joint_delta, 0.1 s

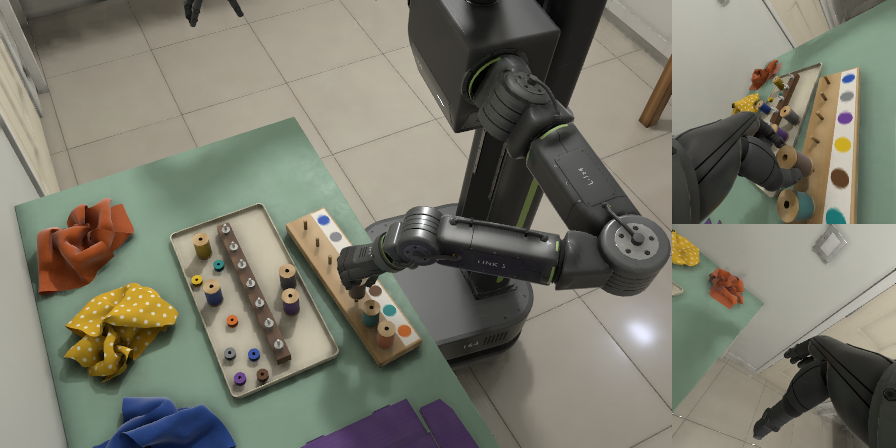R joints -18 127 22 119 91 -47 54, 494 -281 248, 0 0 -100, 100 0 0, 81, tips 13 -10 103, 18 89 104, 3 90 105, -11 90 102, -24 88 86. L joints 109 102 -117 133 80 -50 4, 379 326 97, 0 0 -100, -87 49 0, 15, tips 13 -19 104, 12 -56 105, 6 -38 52, -9 -36 47, -18 -35 43. Torso joints 608. Base. Camera 594 910 1065, -18 -58 -79, -96 29 0

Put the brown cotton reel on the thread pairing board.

L492498491499488513503485t502482495i503518494m500500500r500501501l500500500 B500500500
